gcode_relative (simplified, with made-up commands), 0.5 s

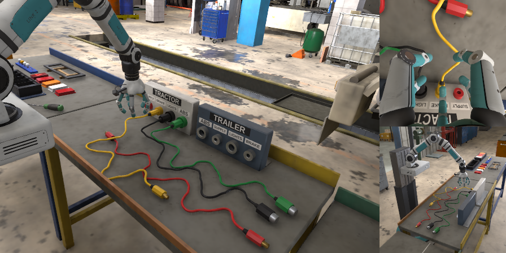R 641 179 968, 10 4 -99, 73 68 10, 79, tips 0 -47 147, 45 -15 146, 27 38 146, -28 38 146, -45 -15 146. Base. Camera -83 -756 1493, 68 57 -46, 67 -74 7

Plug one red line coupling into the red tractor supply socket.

G91 G1 X-52.1 Y-4.1 Z-7.6 A0.9 B0.6 C19.8 S78.3
